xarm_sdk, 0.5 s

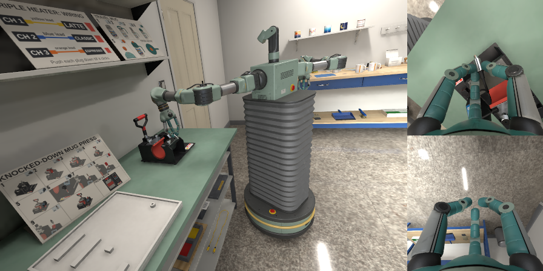R 105 -585 979, 0 0 -100, 100 -6 0, 14, tips 0 -15 147, 13 8 146, -13 7 146. L 229 681 989, -28 -8 -96, -30 95 1, 6, tips 0 21 145, 5 -2 147, -5 -3 147. Base. Camera -711 1151 1372, 76 -54 -38, -62 -77 -15
right.set_servo_cartesian([104.6, -585.3, 979.2, -179.9, 0.1, 86.7])
right.set_gripper_position(84)
right.move_thumb(0.0, -15.3, 146.9)
right.move_index(12.9, 7.5, 146.4)
right.move_middle(-13.0, 7.5, 146.4)
left.set_servo_cartesian([228.8, 680.8, 988.9, 179.6, -17.2, -162.4])
left.set_gripper_position(33)
left.move_thumb(0.0, 21.3, 145.0)
left.move_index(4.6, -2.2, 146.6)
left.move_middle(-5.2, -2.7, 146.7)
base.move(0.0, 0.0, 0.0)

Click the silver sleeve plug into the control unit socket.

right.set_servo_cartesian([104.2, -585.4, 979.2, -180.0, 0.0, 86.7])
right.set_gripper_position(86)
right.move_thumb(0.0, -15.2, 146.9)
right.move_index(13.2, 8.1, 146.7)
right.move_middle(-13.3, 8.1, 146.7)
left.set_servo_cartesian([271.3, 686.8, 1025.2, 179.6, -18.2, -157.9])
left.set_gripper_position(158)
left.move_thumb(0.0, -2.1, 132.6)
left.move_index(-27.1, 15.2, 117.5)
left.move_middle(26.6, 15.0, 117.6)
